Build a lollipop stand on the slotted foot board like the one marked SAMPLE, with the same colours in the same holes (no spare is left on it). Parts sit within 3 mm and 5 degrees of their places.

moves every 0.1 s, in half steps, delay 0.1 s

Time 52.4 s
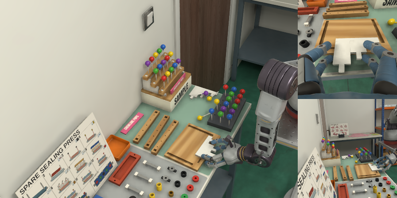C543 R550827518428550549556500583060t518462647i518538647m482541647r482459647e594701486

Rt500511498i500481497m500480497r500520497
Rt500518495i500472492m500468492r500532492
Rt500518496i500474492m500466491r500534491
Rt500493502i500512502m500496500r500505500
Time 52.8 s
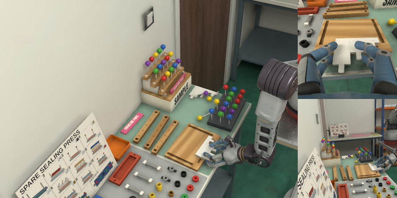C543 R550827518428550549556500583020t518478643i518514641m482539646r482460646e594701486

Ri500521506m500495500r500505500
Rr500506500
Rm500493500r500508500
Rt500499500m500492500r500509499
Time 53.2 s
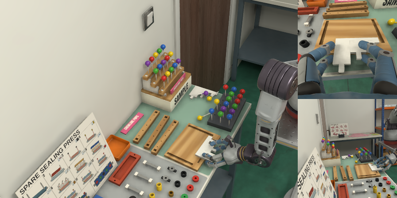C543 R550827518428550549556500583054t518464647i518534647m482541647r482459647e594701486

Rm500491500r500510499
R500488500i500501500m500489499r500511499
R498464501r500512499
R494442500496512501500m500488499r500513499
R490434501489530499500m500487499
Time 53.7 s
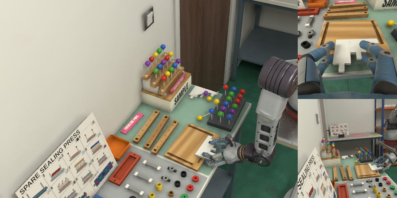C543 R550822518428550549556500583055t518464647i518535647m482540647r482460647e596694490

R483438500480546498500m500486498r500514498
R477444501473554496500m500485498r500514498
R472454503469556496500m500484498r500515498
R465464503466556493500r500515498
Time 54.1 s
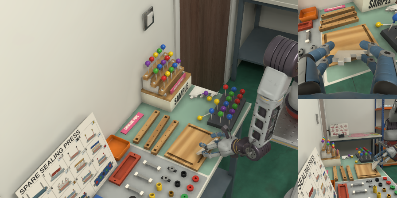C543 R547811518447559561579510560055t518464647i518535647m482540647r482461647e599682501

R460476505463554491500m500483497r500516497
R454486507461554492500
R450492509459552493500m500483497r500517497
R446496510458550493500m500482497
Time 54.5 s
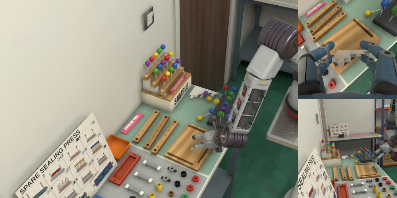C543 R539807519473576559596516523055t518464647i518535647m482538647r482462647e594677513

R445496513456548496500r500517497
R445496513454546497500m500482497r500518497
R443496513451544498500m500482497
R443498513451544500500m500482496r500518497
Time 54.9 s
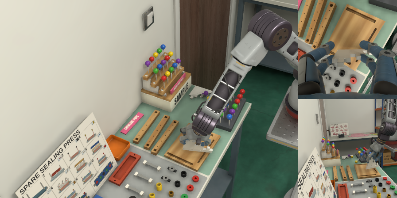C543 R529807521492592538598514485055t518464647i518535647m482538647r482462647e588677525

R441500514452544502500m500481496r500518497
R443502513453542504500r500519497
R450506513455536505500
R462516511465530503500
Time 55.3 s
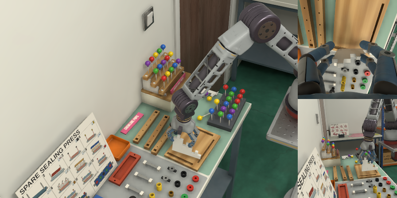C543 R516807522498600504587504451055t518464647i518535647m482537646r482462647e583678537

R475526507478520503500m500481496r500520496
R488534502490510501500
R498528501496502501500m500480496r500521496
Rr500522496
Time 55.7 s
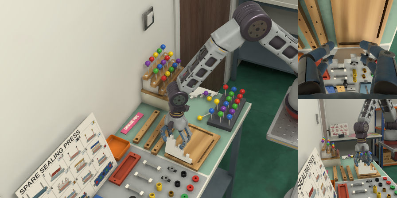C543 R513813523496600494582500443055t518464647i518535647m482537646r482462647e579681540

R501504502
R500500500m500479496
Rm500478496r500523495
hold
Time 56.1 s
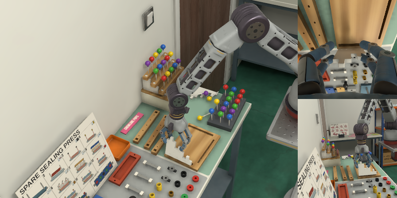C543 R513813523496600494582500443055t518464647i518535647m482538647r482462647e579681540

Rm500477496r500524495
hold
Rm500476495r500525495
hold
Rr500525494
Rm500475495r500526494
hold
Rm500474494
Rr500527494
Rm500473494
Rr500527493
Rm500472494r500528493
hold
Rm500472493
Rm500471493r500529493
hold
Rm500470493
Rr500529492
Rm500469492r500530492
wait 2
Rm500468492r500531492
hold
Rm500467491
hold
Rr500532491
Rm500466490
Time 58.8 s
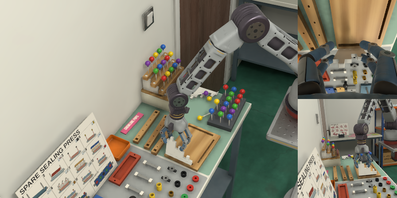C543 R513813523496600494582500443055t518464647i518535647m482538647r482463647e579681540

R499498498507500496500
R496498495516500490500r500533491
R496498493523500486500m500465490
R496498493526500485500
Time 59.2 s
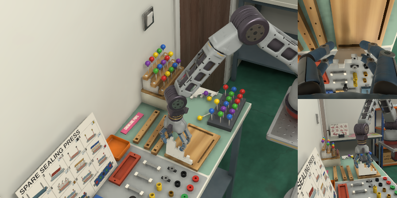C543 R513813523502600503582500443055t518464647i518535647m482538647r482463647e577684537

R496498495523500486500r500534490
R497498497518500490500m500464489
hold
hold
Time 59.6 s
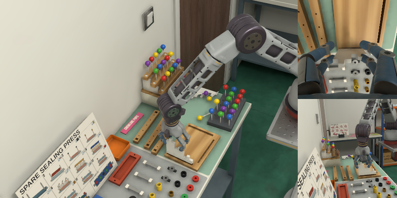C543 R512812522509598515582501443055t518464647i518535647m482538647r482463647e575688533

R499500498502498499500m500463489r500535490
R499500498
R499500498500500500500m500463488
Rm500462488r500536489
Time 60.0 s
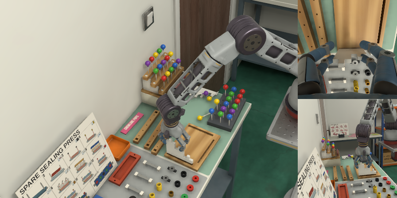C543 R512813522509598516583501444055t518464647i518535647m482538647r482463647e575688532

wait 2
Rm500461488
Rr500537489
hold
Rm500461487
Rr500538488
Rm500460487
hold
R503504501503498501500
R503508501r500539488
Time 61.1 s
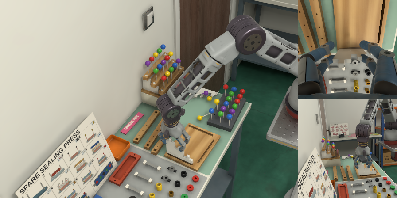C543 R512813522509598516583502444055t518464647i518535647m482538647r482463647e575688532

hold
Rr500539487
hold
hold
hold
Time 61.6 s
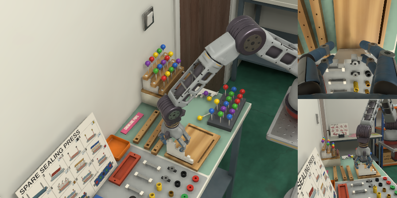C543 R512814522508598517583502444055t518464647i518535647m482538647r482463646e575688532

hold
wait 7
R502502499501500502500
R502506499
R502508499501500502500
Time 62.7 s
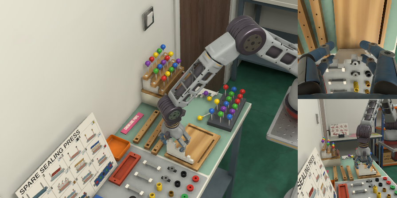C543 R513814522508598517583503444055t518464647i518535647m482538647r482463646e575688532

R500508500
R500506500
R498506501
R500508500
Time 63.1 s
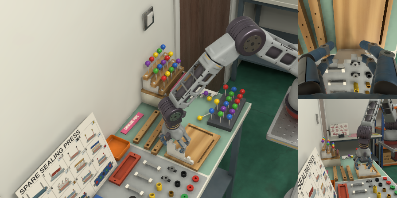C543 R513815522507598517583503444055t518464647i518535647m482537646r482462647e574689532

R501512502
R500500500r500540487
hold
R500496500
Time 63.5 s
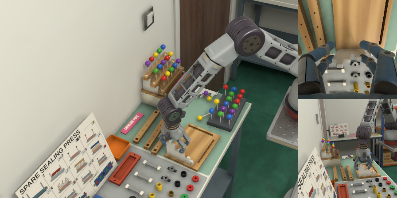C543 R512815522508598517583503444055t518464647i518535647m482537646r482461647e574689532

Rm500461488
hold
R500500500
hold
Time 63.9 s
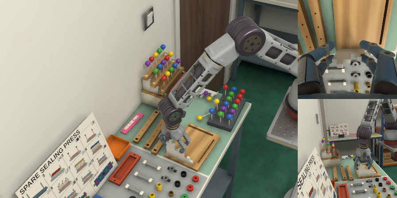C543 R512815522507598517583504444055t518464647i518535647m482538647r482461647e574689532

hold
R502504499501500502500m500460487
R502506499
R502508499
R500506500501500502500
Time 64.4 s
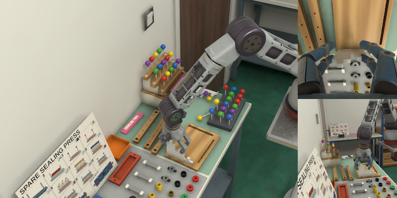C543 R513816522506598517583504444055t518464647i518535647m482539647r482461647e574689531

R500504500
hold
hold
hold
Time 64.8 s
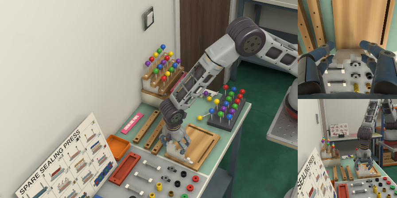C543 R513817522506598517583505444055t518464647i518535647m482539647r482461647e574689531

Rt500497500i500503500m500462488r500538488
Rt500493500i500507500m500465490r500535490
Rt500490500i500510500m500469492r500531492
Rt500489500i500511500m500473494r500527494
Rt500493500m500474495r500525494
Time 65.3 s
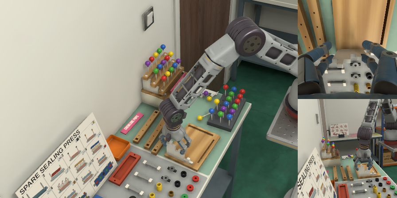C543 R513817522506598517583505444074t518455647i518544647m482540647r482461647e574689531

Rm500476495r500523495
Rm500478496r500522495
Rm500479496r500520496
Rm500481497r500519496
Rm500483497r500517497
Rm500485498r500515497
Rm500486498r500514497
Rm500488498r500512498
Rm500490499r500510498
Rm500492499r500509499
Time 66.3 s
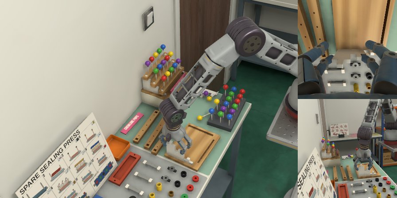C543 R513817522506598517583505444081t518451647i518548647m482541646r482459647e574689531

Rm500493499r500507499
Rm500495500r500506500
Rm500496500r500504500
Rm500498500r500502500
Rm500499500r500501500
Rm500501500r500499500
Rm500503501r500499500
Rm500504501r500498500
Rm500505501r500497500
Rm500506500r500494500
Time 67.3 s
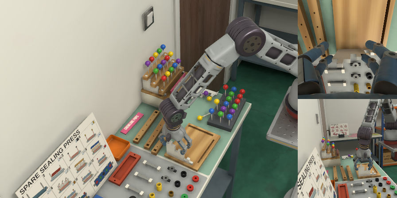C543 R513817522506598517583505444081t518451647i518548647m482543647r482456647e574689531

Rm500506500
Rm500507500r500496500
Rm500506500
Rm500506500
hold
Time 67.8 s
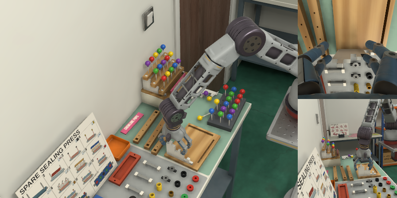C543 R513817522506598517583505444081t518451647i518548647m482548647r482452647e574689531

Rm500502500
Rm500499500
Rm500498500
hold
R499486498
R498462494m500501500
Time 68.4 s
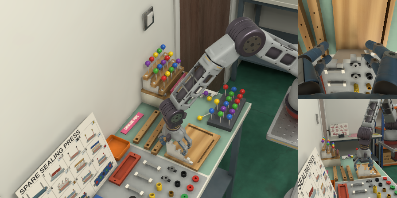C543 R513817522506598518583505444081t518451647i518548647m482550647r482451647e574689531

R506442506504500501500t500503500i500496500m500497500r500504500
R519440530510498499500t500507500i500493500m500493500r500507500
R535452560516496497500t500510500i500490500m500490500r500510500
R545474582521496493500t500509500i500489500m500489500r500511500
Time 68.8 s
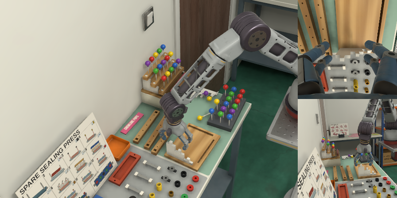C543 R516805527506597523584508446069t518458647i518543647m482544647r482457647e580682533

R551490593525496492500t500508500i500488500m500488500r500512500
R552500596524496490500t500509500i500488500m500488500r500512500
R552500596524496490500t500510500i500490500m500488500r500511500
R552502596524496490500t500505500i500495500m500495500r500505500
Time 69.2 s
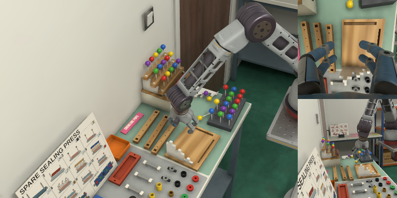C543 R525804544510593536586510449048t518467647i518531647m482532647r482469647e583678538

R551502594524496490500t500505500i500496500m500495500r500504500
R552502596524496490500t500504499i500495499m500495499r500505499
R552502596521498488500t500510497i500486496m500485496r500514496
R554500596521498488500t500501500i500499500m500499500r500501500
